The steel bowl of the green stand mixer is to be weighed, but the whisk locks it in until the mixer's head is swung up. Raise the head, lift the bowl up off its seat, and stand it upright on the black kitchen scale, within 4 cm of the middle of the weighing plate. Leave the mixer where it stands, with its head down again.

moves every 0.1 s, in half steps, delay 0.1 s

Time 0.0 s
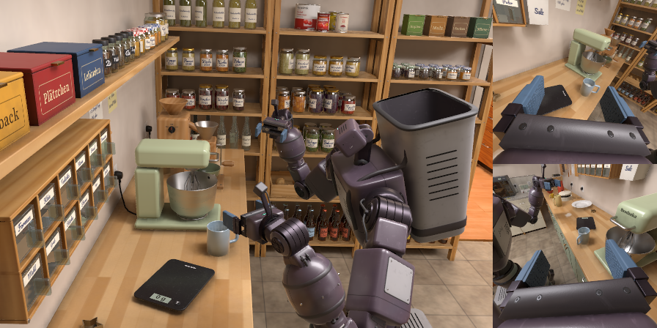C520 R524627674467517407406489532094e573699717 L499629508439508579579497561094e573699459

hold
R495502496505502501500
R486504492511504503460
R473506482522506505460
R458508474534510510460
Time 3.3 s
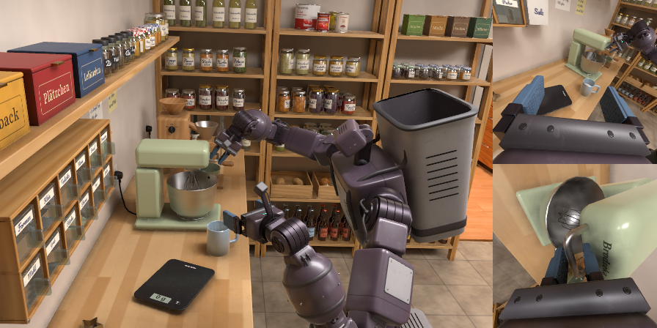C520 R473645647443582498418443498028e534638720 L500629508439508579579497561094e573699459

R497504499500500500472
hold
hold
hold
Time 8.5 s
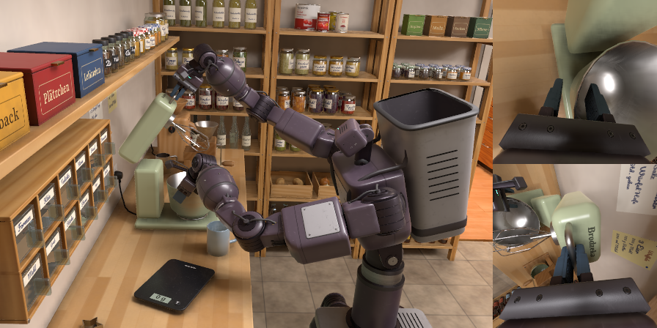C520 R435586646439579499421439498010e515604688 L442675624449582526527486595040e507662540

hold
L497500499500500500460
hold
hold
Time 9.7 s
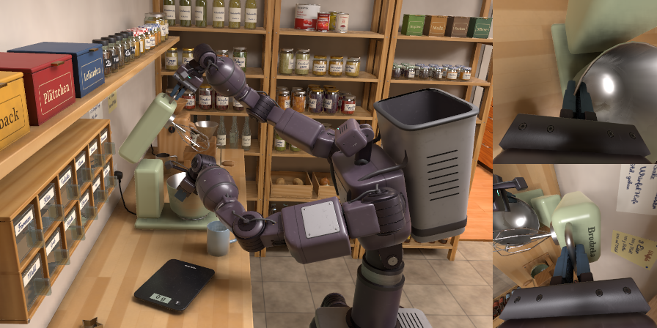C520 R435586646439579499421439498010e515604688 L441675624449582526527487595004e507662540

hold
hold
hold
L500490500
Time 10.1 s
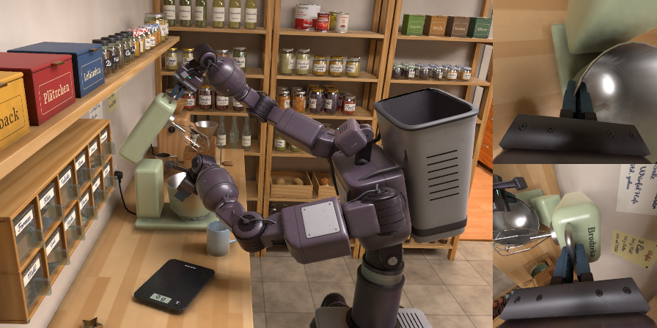C520 R435586646439579499421439498010e515604688 L441675624449582526527487595004e507662540

L501476497
L509462488
L518460475506500499500
L522468470
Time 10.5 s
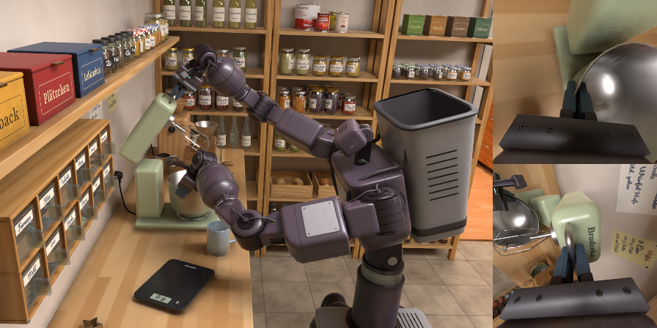C520 R435586646439579499421439498010e515604688 L444670621449582525527488595004e506660537

L518482475
L511492487
hold
hold
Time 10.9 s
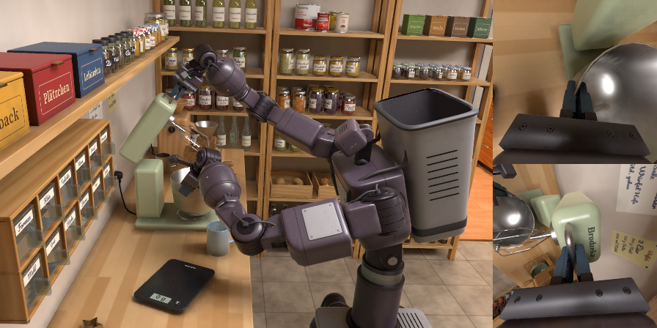C520 R435586646439579499421439498010e515604688 L446667618449582526527487595004e506661534

hold
L495492484505498497500
L489484462
L480474432506496499500
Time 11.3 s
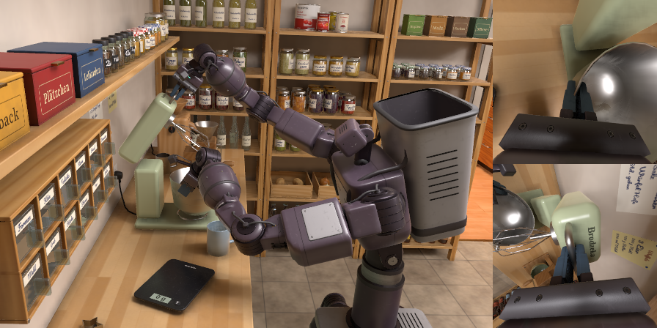C520 R435586646439579499421439498010e515604688 L445666616449582526526486596004e506660533

L475466412506494499500
L471462401503492498500
L471462398503492498500e502492438
L475466396503492498500e506498436
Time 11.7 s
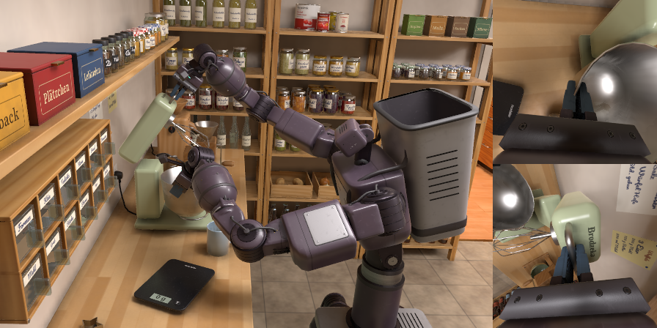C520 R435586646439579499421439498010e515604688 L441660598449582525523485596004e506659521

R495500499 L479470391503492498500
L483474391504490500500
L488478391504490500500
L497486390503492498500
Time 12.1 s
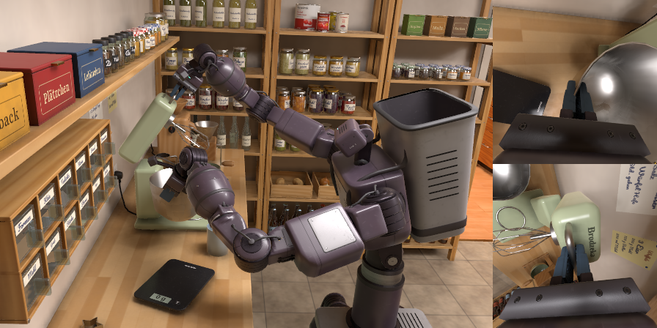C520 R435586646439579499421439498010e515604688 L437654573447582522516484597004e508658504

L503492389503492498500
L510504389503490498500
L516512390504490500500
L524520392504492500500e547528423
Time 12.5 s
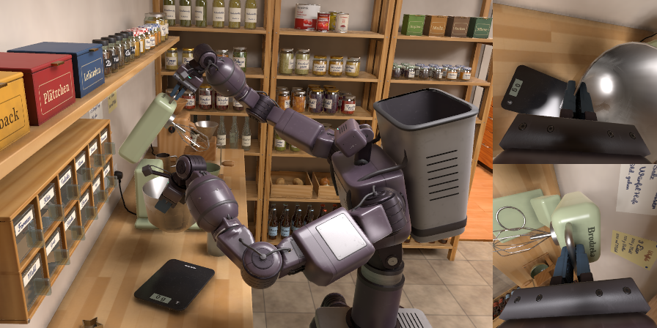C520 R435586646439579498421439498010e515604688 L438653553447582519511484598004e513658491

L530526395502492499500
L532530399502492499500
L532536402503492498500
L528548411504494500500
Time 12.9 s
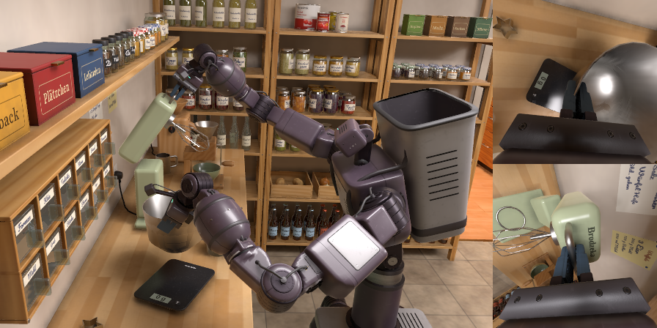C520 R435586646439579498421439498010e515604688 L445660529446582516506484599004e527665471

L521556427502496499500
L511556452502496499500
L503544475
L499526491
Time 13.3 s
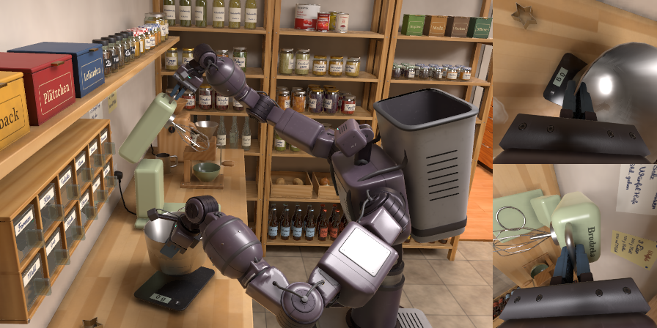C520 R435586646439579498421439498010e515604688 L448670519445582515503485599004e535668464

hold
hold
hold
L500500500
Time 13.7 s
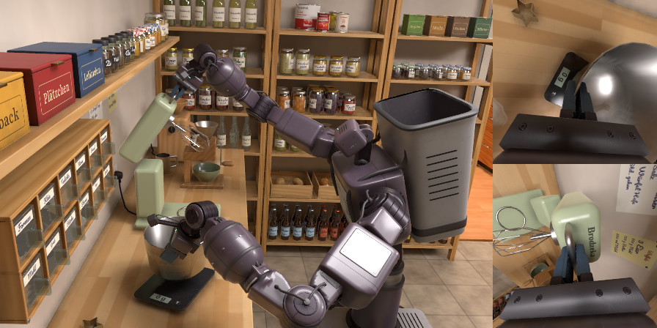C520 R435586646439579498421439498010e515604688 L448672518445582514503485599004e537670463

L500500500504500500500
L500508500
L500514500
L500522500
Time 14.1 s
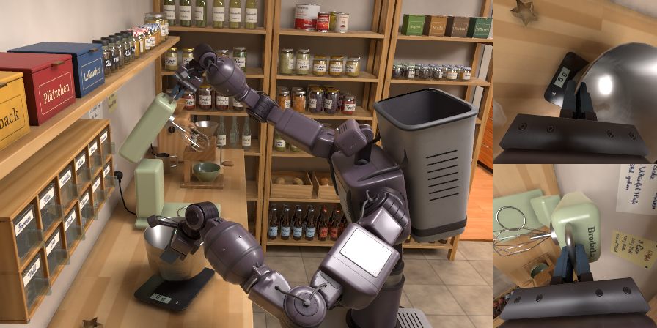C520 R435586646439579498421439498010e515604688 L448673518445582515503484599004e537670463

L500522500504502500500
L500522500
L498522501500500500536
L498514501
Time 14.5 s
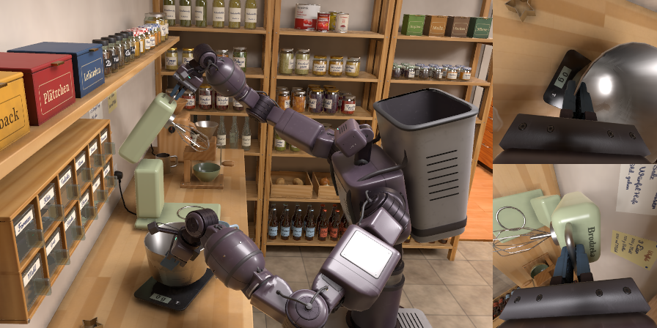C520 R435586646439579498421439498010e515604688 L448678518445582515504485599004e538673463

hold
hold
hold
hold
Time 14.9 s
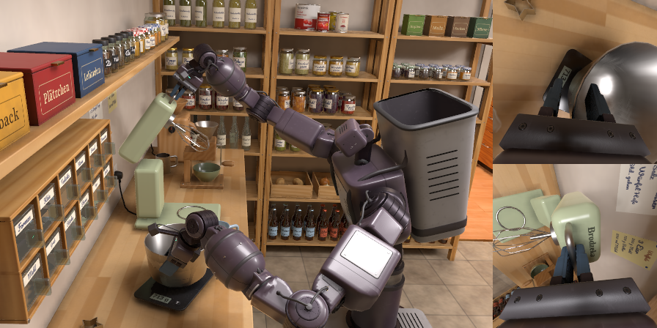C520 R435586646439579498421439498010e515604688 L448679518445582515503484599040e539673463

hold
hold
R506510499 L508490498
R521522499 L517474494
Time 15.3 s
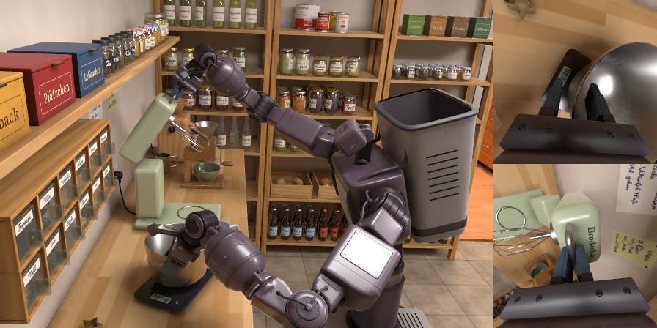C520 R435586646439579498421439498010e515604688 L448679518445582515503484599040e539673463

R543542502 L533452492
R559560502 L546440491500500500540
R567572502501500495500 L560442494500500500540e521482473
R567578502 L569450498500500500540
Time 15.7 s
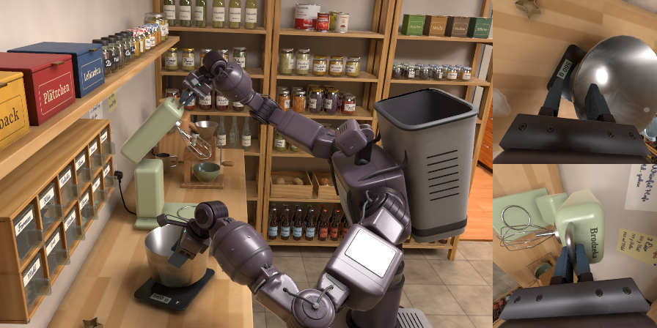C520 R447594646438578499422438498010e519610699 L458668516445582515503484599040e542669458

R562584502 L575460501500500500540
R558588503500500496500 L575464504502500499540
R550592502499500494500 L563472504500500500532
R546594503 L542480503
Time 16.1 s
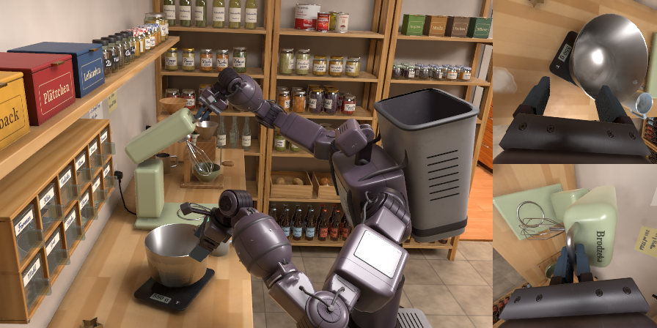C520 R460609646439580499420439498010e526617710 L473660517445582515503484599080e548666453

R539598502 L520490502
R534600503500500496500
R529602501499500494500
R523602503
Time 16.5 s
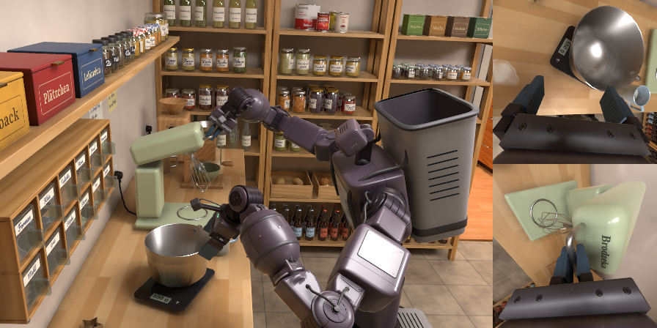C520 R468625646441580499420441497010e531622716 L476659517445582515503484599094e549665452

R515596502
R508586502 L497502499
R503566501
R498546501498500497515
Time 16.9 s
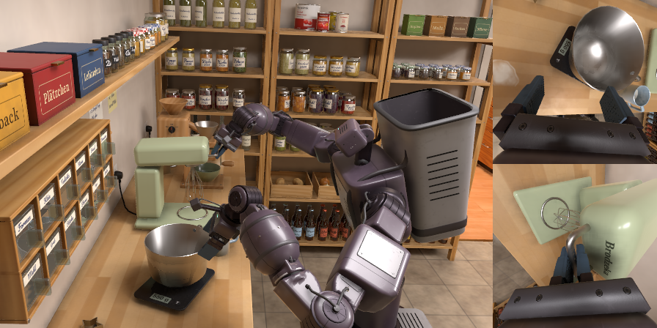C520 R473643646442581499419442497010e536630721 L476659517445582515503484599094e549665452

R497526502
hold
hold
L498502501
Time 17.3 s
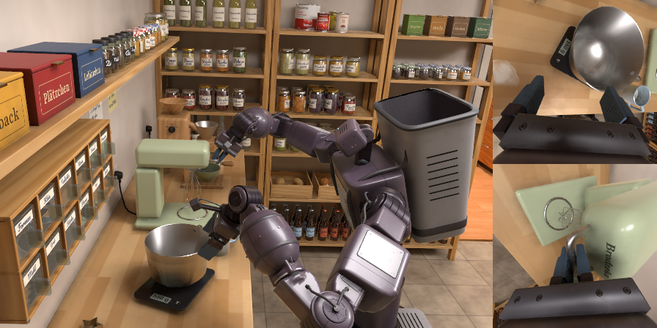C520 R473646647442582499418442497015e537630722 L476659517445582515503484599094e549665452

hold
hold
hold
R507486500
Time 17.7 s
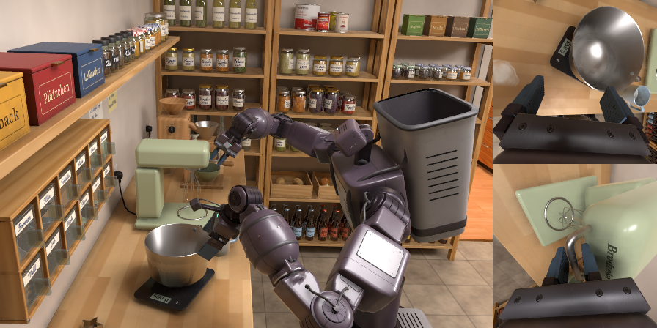C520 R472646647443582499418443497025e537631722 L476659517445582515503484599094e549665452

R519468500500500500540
R538444501500500500540
R552426501500500500540
R557418501500500500540
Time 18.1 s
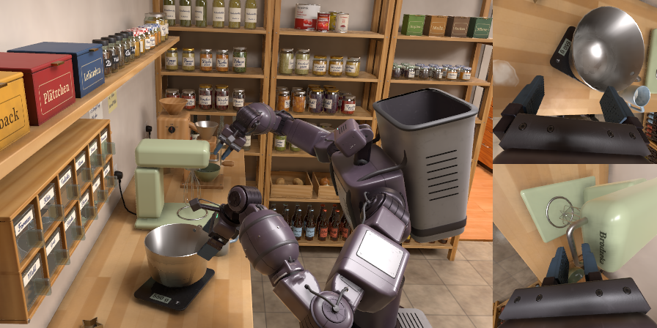C520 R478638647443582498418443497030e538628722 L476659517445582515503484599094e549665452

R555420502500500500540
R545436501500500500540
R531456500500500500529
R514480501
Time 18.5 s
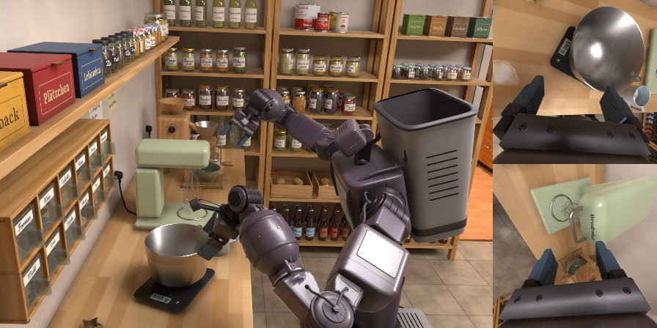C520 R488624647442582499418442497069e541620723 L476659517445582515503484599094e549665452

R504494500
R500500500
hold
hold
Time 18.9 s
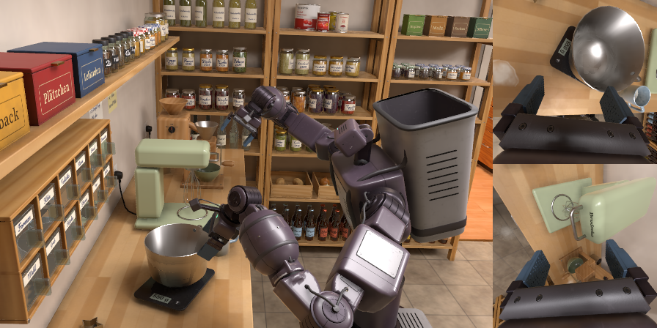C520 R489622647442582499418442497094e541619723 L476659517445582515503484599094e549665452

hold
hold
hold
hold
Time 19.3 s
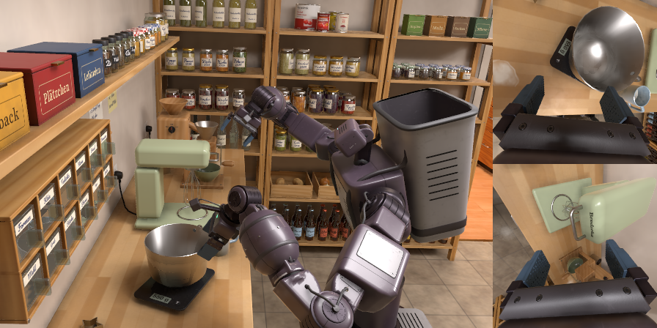C520 R489622647442582499418442497094e541619723 L476659517445582515503484599094e549665452

hold
hold
hold
hold
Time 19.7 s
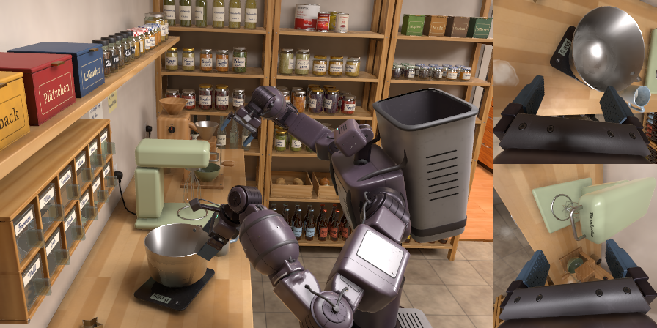C520 R489622647442582499418442497094e541619723 L476659517445582515503484599094e549665452

hold
hold
hold
hold
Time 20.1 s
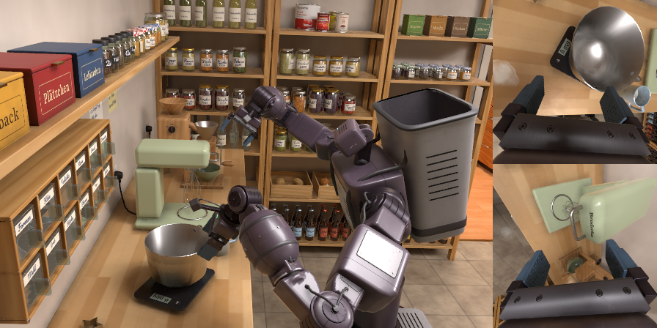C520 R489622647442582499418442497094e541619723 L476659517445582515503484599094e549665452

hold
hold
hold
hold
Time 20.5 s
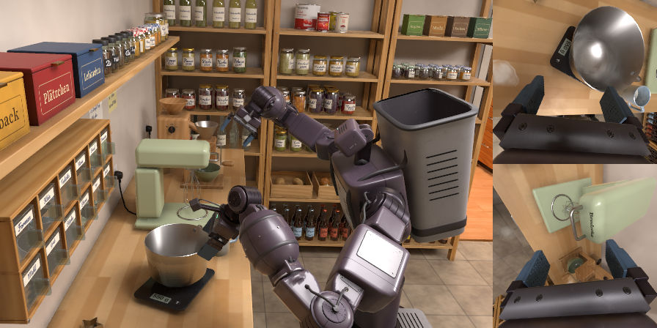C520 R489622647442582499418442497094e541619723 L476659517445582515503484599094e549665452

done
